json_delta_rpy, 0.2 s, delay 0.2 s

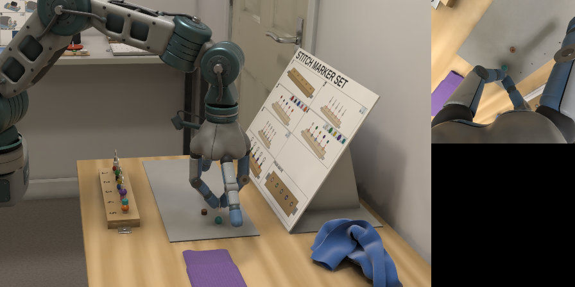R 524 -358 55, 1 0 -100, 100 -3 1, 0, tips 0 -8 156, 126 0 136, 0 8 156, -126 0 136. Base. Camera 204 -1452 580, 26 90 -34, 97 -26 4

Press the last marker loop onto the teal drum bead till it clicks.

{"arm": {"position": {"x": -43.3, "y": 13.7, "z": 9.8}}}
